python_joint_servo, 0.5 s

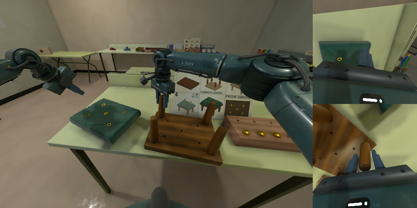R joints 107 6 -102 61 -71 90 -77, 542 -13 913, 0 -1 -100, 77 64 -1, 40. L joints 95 68 -80 85 -85 73 -98, 568 393 954, 49 -23 -84, 76 -36 54, 0. Torso joints 258. Base. Camera 117 2 1203, 82 2 -57, 3 -100 0
right.servo_j([1.860, 0.104, -1.777, 1.070, -1.240, 1.567, -1.336])
right.gripper.move(0.040)
left.servo_j([1.666, 1.180, -1.390, 1.477, -1.477, 1.279, -1.717])
left.gripper.move(0.000)
torso.move(0.258)
base.move(0.000, 0.000, 0.000)

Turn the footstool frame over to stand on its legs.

right.servo_j([1.813, 0.111, -1.689, 1.070, -1.323, 1.614, -2.360])
